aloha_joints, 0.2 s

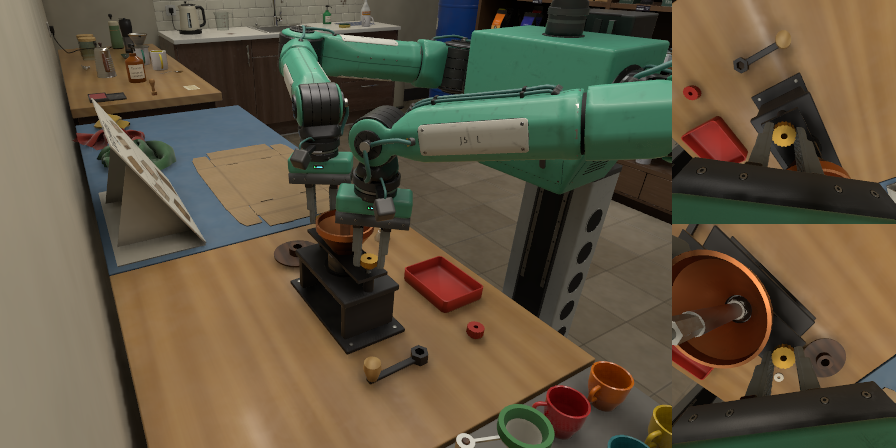R joints 98 27 -97 95 -82 83 -160, 595 -66 155, -1 6 -100, 74 -67 -4, 27. L joints 106 28 -109 94 105 -75 111, 609 95 154, 0 -5 -100, 75 -66 4, 27. Torso joints 627. Base. Camera 1008 592 568, -49 -73 -48, -83 55 1
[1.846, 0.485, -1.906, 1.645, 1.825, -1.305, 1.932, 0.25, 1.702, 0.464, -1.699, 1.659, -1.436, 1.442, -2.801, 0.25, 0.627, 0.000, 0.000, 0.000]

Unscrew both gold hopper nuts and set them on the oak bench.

[1.847, 0.485, -1.904, 1.645, 1.826, -1.307, 1.928, 0.00, 1.704, 0.463, -1.696, 1.657, -1.440, 1.437, -2.796, 0.00, 0.627, 0.000, 0.000, 0.000]
